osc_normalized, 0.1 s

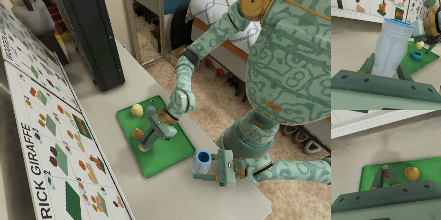R 582 -276 61, 75 -18 -63, -23 -97 0, 15. L 519 -83 50, 58 -79 -20, -80 -60 0, 56. Base. Camera 750 -9 692, -42 -40 -81, -68 73 -1

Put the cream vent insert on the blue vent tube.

[-0.041, 0.060, 0.101, 0.008, -0.003, 0.107, 0.82, 0.000, 0.000, 0.000, 0.000, 0.000, 0.000, 0.16, 0.000, 0.000, 0.000]
